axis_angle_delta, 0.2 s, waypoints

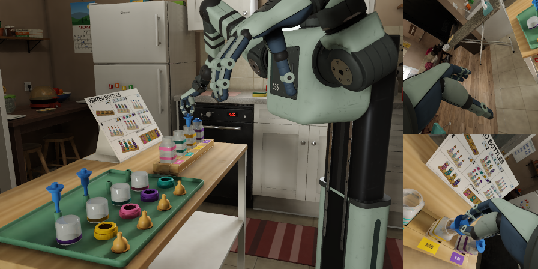R 226 -660 184, -1 1 -100, 70 -71 -1, 9, tips 14 26 104, 21 48 105, 5 48 105, -8 36 47. L 386 407 395, 0 0 -100, -100 0 0, 81, tips 13 10 103, 18 -89 104, 3 -90 105, -11 -90 102. Base. Camera 571 820 442, -26 -94 -23, -96 27 -1

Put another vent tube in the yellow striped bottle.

right position: 0.0 0.1 -2.8; rotation: -0.93 -0.36 -0.02 0.1; gripper: 0.0; thumb: 0.1 1.3 -0.4; index: -0.2 -0.6 -0.2; middle: 0.0 -0.6 -0.3; ring: 0.0 0.0 0.0
left position: 0.0 0.0 0.0
base: 0.0 0.0 0.0
